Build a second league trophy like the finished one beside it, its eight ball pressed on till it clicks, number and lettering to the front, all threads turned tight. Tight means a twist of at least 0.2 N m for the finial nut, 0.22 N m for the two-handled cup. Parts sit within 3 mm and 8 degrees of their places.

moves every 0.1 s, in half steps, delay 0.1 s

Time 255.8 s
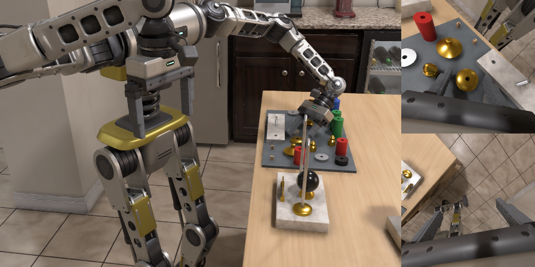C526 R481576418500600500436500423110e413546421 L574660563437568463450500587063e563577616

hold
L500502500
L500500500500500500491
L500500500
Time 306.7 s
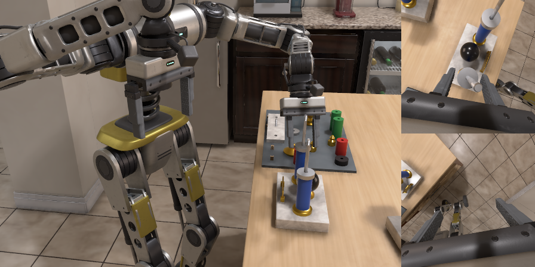C526 R481576418500600500436500423110e413546421 L563630493500590455400500500053e573582589

L501482534
L517486556508500500500
L534496572518502501500
L554510580521502501500
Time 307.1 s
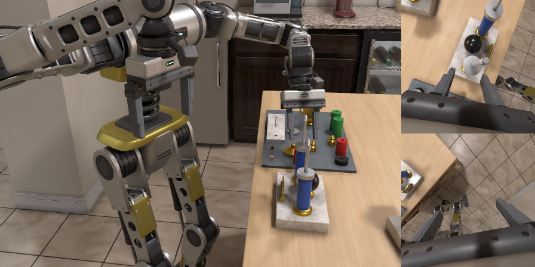C526 R481576418500600500436500423110e413546421 L567627503500592461400501501053e572578597

L566522579523500502497
L571532576524500500500e493482529
L574536573523500499500
L575538572523500499500
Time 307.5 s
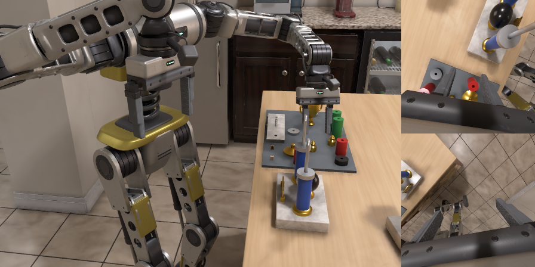C526 R481576418500600500436500423110e413545421 L582633520500597477400500501050e570574604

L575540569523500499500
L575540566523500499500
L574540565521498501500
L566534558518498501500
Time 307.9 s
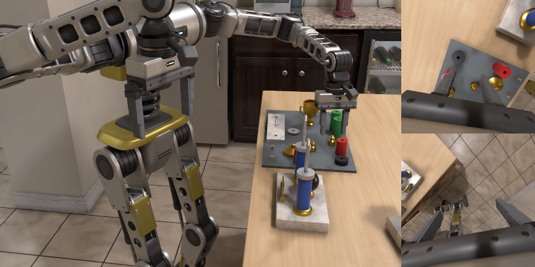C526 R481576418500600500436500423110e413546421 L598642534500600493400500501050e570575604

L553528549517500499500
L529516527
L510506509
hold
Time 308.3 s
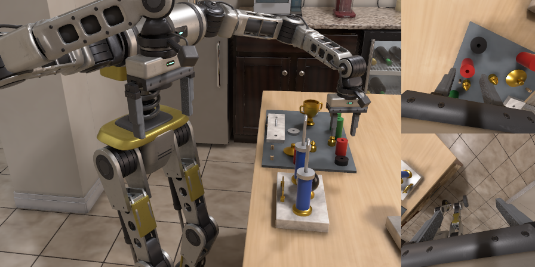C526 R481576418500600500436500423110e413545421 L605646541500600500400500501050e571576602

hold
L501520499
L501540499500498500500
L501548499
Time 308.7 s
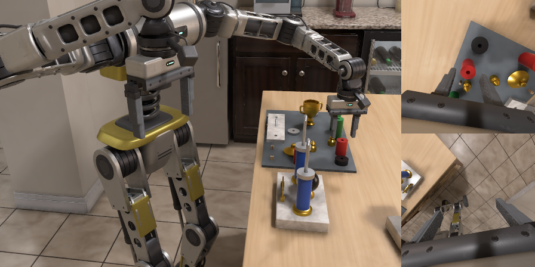C526 R481576418500600500436500423110e413545421 L606650541500600500400500500050e571577601

L500544500
L500528500
L499514499
hold
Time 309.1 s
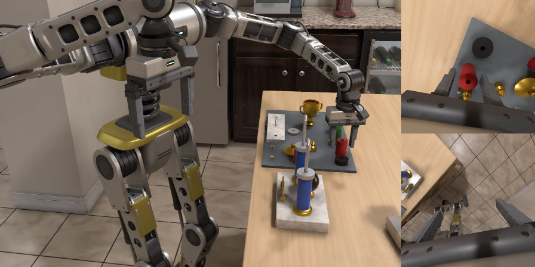C526 R481576418500600500436500423110e413545421 L606656540500600500400500500050e570580600

L500500500
L500498500500500500491
hold
hold
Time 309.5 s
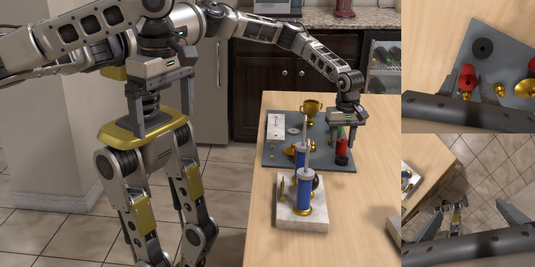C526 R481576418500600500436500423110e413545421 L606656540500600500400500500041e570580600

hold
L501500501500500500482
hold
hold
hold
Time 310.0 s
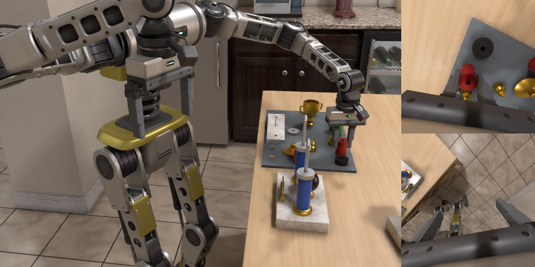C526 R481576418500600500436500423110e413545421 L606656541500600500400500500032e570580600

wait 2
L500476500
L498450496
L488436478
L477436457
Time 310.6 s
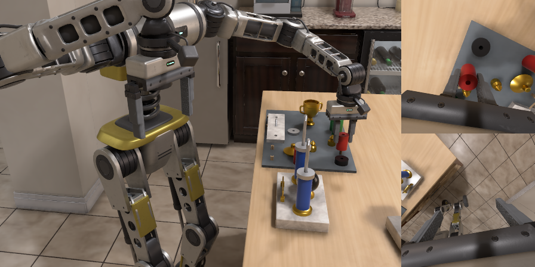C526 R481576418500600500436500423110e413545421 L605648539500600500400500500032e571577601

L468438438
L463440428
L460442422e516486450
L460444420
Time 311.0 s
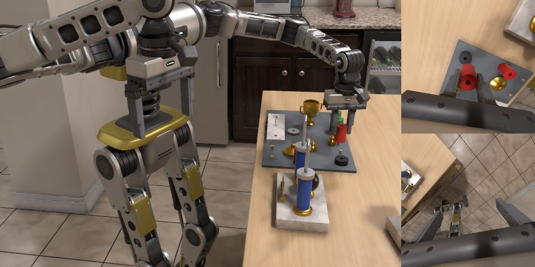C526 R481576418500600500436500423110e413546421 L597635524500600500400500500032e574575593

L460446420
L458448421
L457450420
L457450420
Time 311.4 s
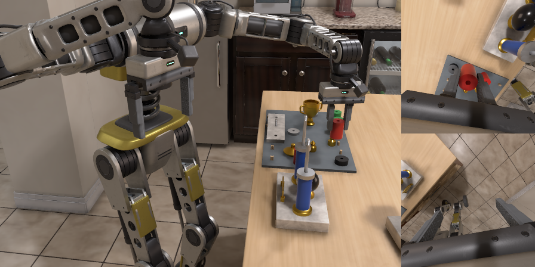C526 R481576418500600500436500423110e413546421 L588623507500600500400500500032e576572578

L456450421
L454450423
L451450423
L447452424
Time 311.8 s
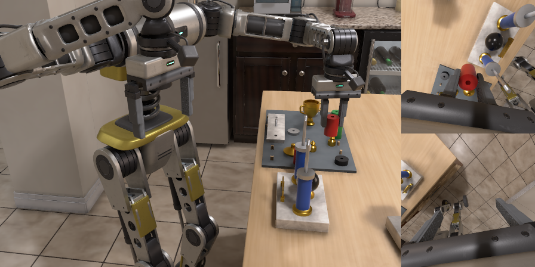C526 R481576418500600500436500423110e413546421 L578612490500600500400500500032e575568562

L444452427
L440454429
L437456429e474460428
L439458430e469452431
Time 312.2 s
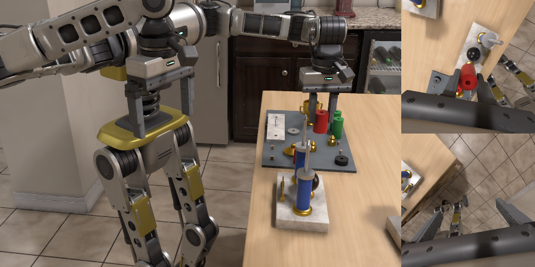C526 R481576418500600500436500423110e413546421 L565603475500600500400500500032e570562545

L446466437
L455476448
L473488470
hold
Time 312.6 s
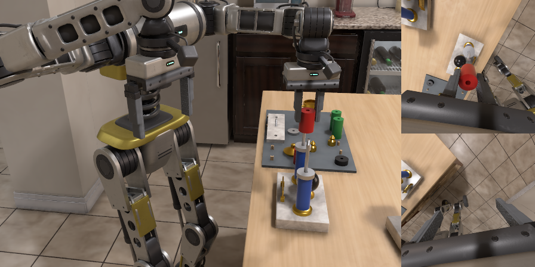C526 R481576418500600500436500423110e413545421 L555597464500600500400500500032e564557534

hold
hold
hold
hold
L504502493
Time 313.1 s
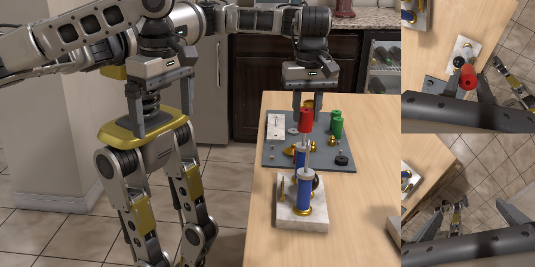C526 R481576418500600500436500423110e413545421 L555597464500600500400500500032e564557535

L506504484
L506506481500502500500
L506506484
L505508488
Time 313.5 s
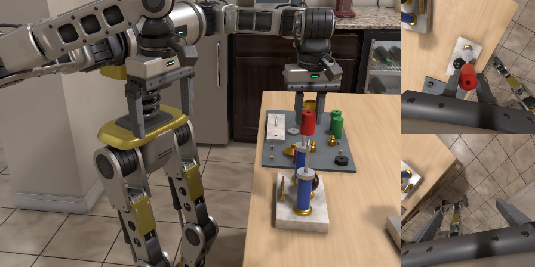C526 R481576418500600500436500423110e413545421 L557598461500600500400500500032e562556532

L503510494
L501512499
L501512499
L501512499
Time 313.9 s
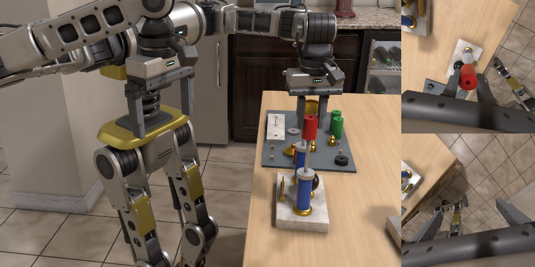C526 R481576418500600500436500423110e413545421 L557600460500600500400500501032e561558531

L500512500
hold
L500502500
hold
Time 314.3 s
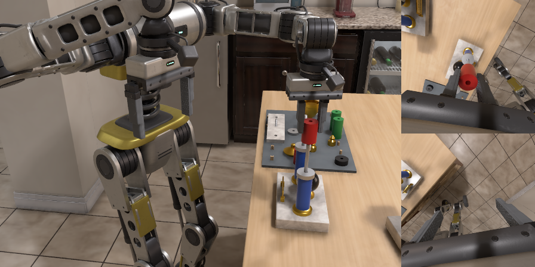C526 R481576418500600500436500423110e413545421 L557602460500600500400500501032e561558531

hold
L500524500
L500550500
L500566500
L500570500
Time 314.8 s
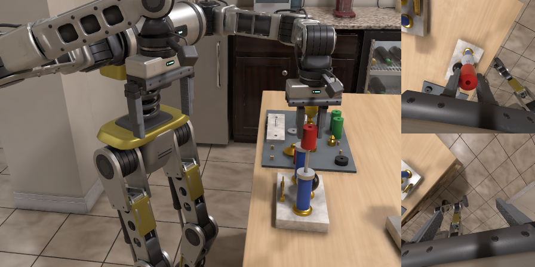C526 R481576418500600500436500423110e413545421 L557609460500600500400500501032e562563532

L500566500
L500554500
L500534500
L500514500500500500513
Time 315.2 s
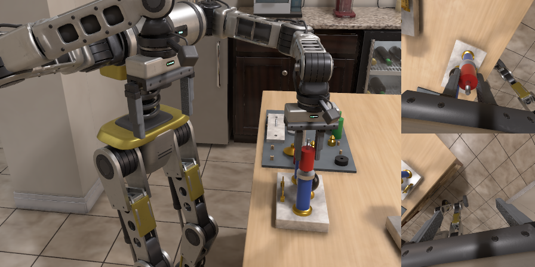C526 R481576418500600500436500423110e413545421 L557622460500600500400500501032e561569532

hold
L500502500
hold
hold
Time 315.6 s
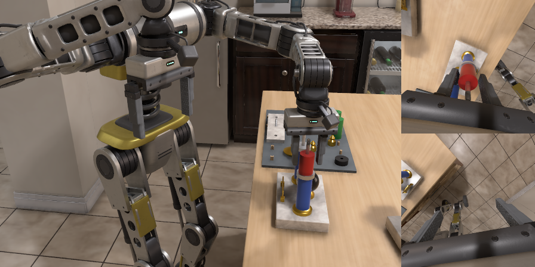C526 R481576418500600500436500423110e413545421 L557623460500600500400500501045e561569532

hold
L500488511
L499478521
L501470528
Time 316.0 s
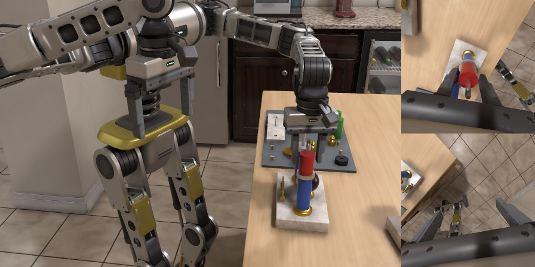C526 R481576418500600500436500423110e413545421 L557620462500600500400500501045e563568534

L502470537
L508478556
L516490574499502501500
L521502590497502500500
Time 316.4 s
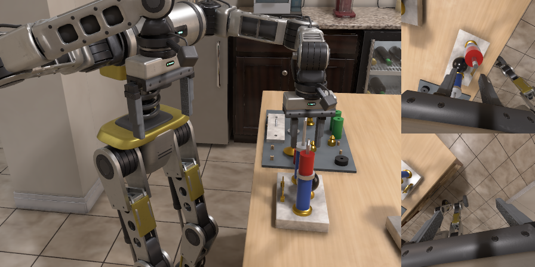C526 R481576418500600500436500423110e413545421 L559616474500600499400500501045e570567545

L523512597497502500505
L516520598
L510528599
L511536597
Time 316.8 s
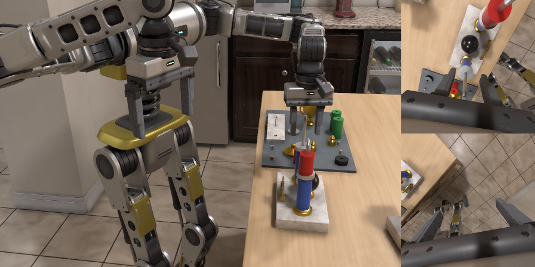C526 R481576418500600500436500423110e413545421 L563620495500600498400500502050e576569567

L515542593500498500500
L519552586500496500500
L520560581
L519568577503498500500
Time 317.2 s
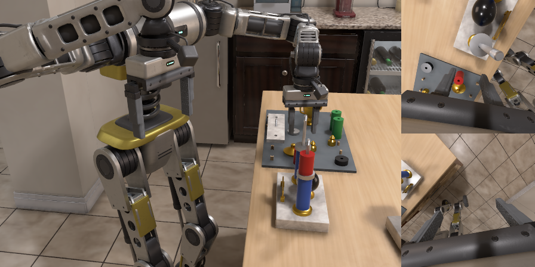C526 R481576418500600500436500423110e413545421 L567630513500600497400500500050e575573587

L516570572
L513566560503500500500
L508556548504502501500
L503532527
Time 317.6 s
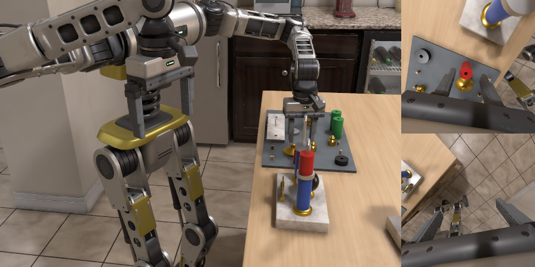C526 R481576418500600500436500423110e413545421 L569644527500600500400500500050e572576598

hold
hold
L500500500
L500504500
L500520500
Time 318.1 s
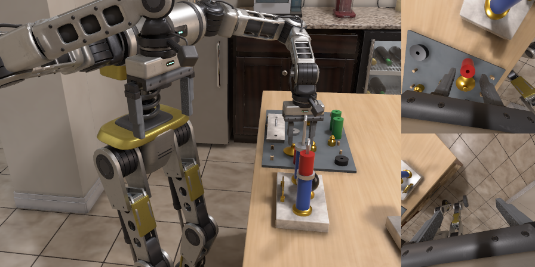C526 R481576418500600500436500423110e413545421 L570646528500600500400500501050e572576599

L500538500500498500500
L501548501
L501544501
L500528500
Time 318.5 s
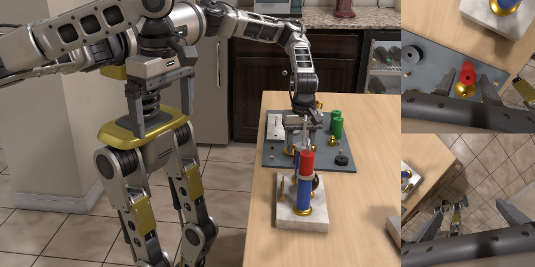C526 R481576418500600500436500423110e413545421 L570655528500600500400500500050e571580597

L499512499
L501504499
hold
hold
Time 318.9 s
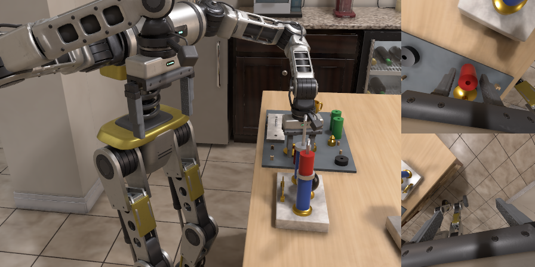C526 R481576418500600500436500423110e413545421 L570657528500600500400500500050e571580597

L500498500500500500491
hold
L500500500
L500500500500500500482
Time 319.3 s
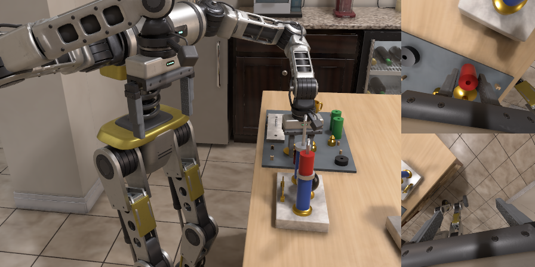C526 R481576418500600500436500423110e413545421 L570656528500600500400500500041e571580597

hold
hold
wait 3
L500484500
L500466500
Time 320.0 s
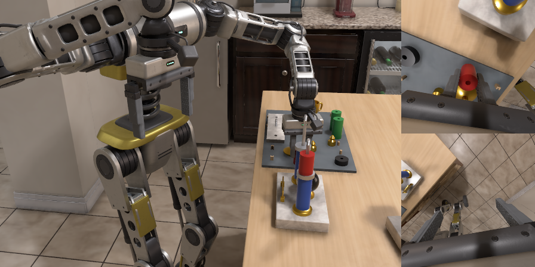C526 R481576418500600500436500423110e413545421 L570655528500600500400500500032e571580597

L500452500
L499446499
L500436489
L499428477e512474484
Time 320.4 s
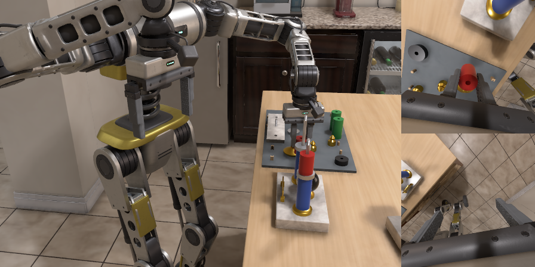C526 R481576418500600500436500423110e413545421 L570644527500600500400500500032e572576598

L500420465e516470471
L500416459
L497414453
L496416451
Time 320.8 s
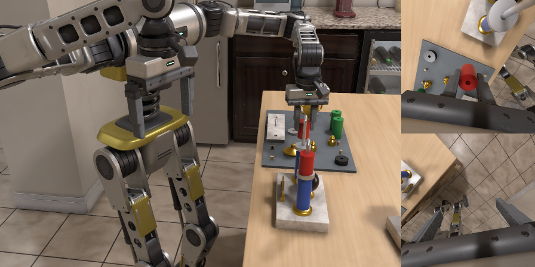C526 R481576418500600500436500423110e413546421 L569626519500600500400500500032e575570591

L498416449501500499500
L495418446
L493420445
L492424444
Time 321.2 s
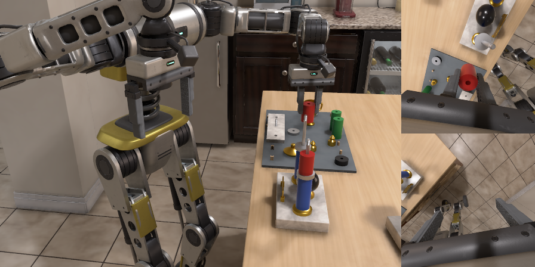C526 R481576418500600500436500423110e413546421 L568608507501600501400501500032e577564578

L492436447
L492450455e497466456
L496472475e498472479
L500490492
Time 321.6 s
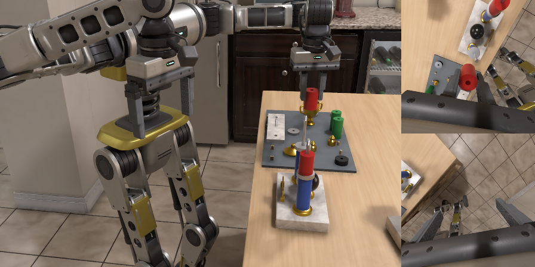C526 R481576418500600500436500423110e413546421 L567597498501600501400501500032e576557568

L501500499499500501500
hold
L499502499
L493502493
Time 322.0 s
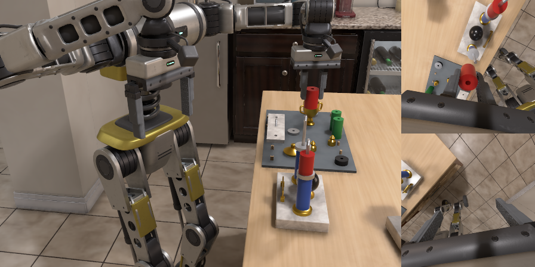C526 R481576418500600500436500423110e413546421 L567597498500600500400500500032e576557568

L487504485
L485506481
L488508484
L492508488
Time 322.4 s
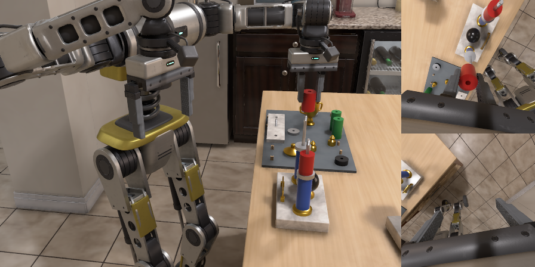C526 R481576418500600500436500423110e413546421 L564598495500600501400500500032e576557564

L495510493
L497512497
L499512499
L500512500
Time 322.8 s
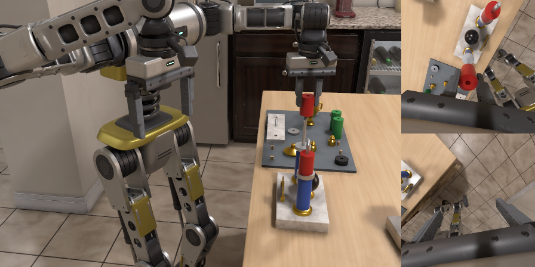C526 R481576418500600500436500423110e413546421 L563601494500600500400500500032e576559563

L500512500
hold
hold
hold
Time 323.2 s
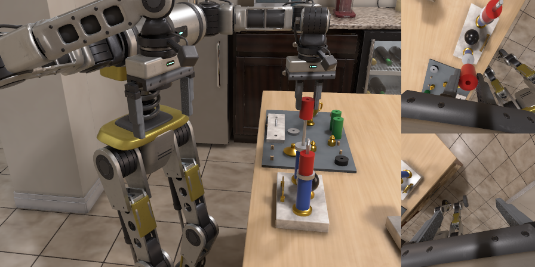C526 R481576418500600500436500423110e413546421 L563602494500600500400500500032e576559563

L500524500
L500548500
L500566500
L500570500
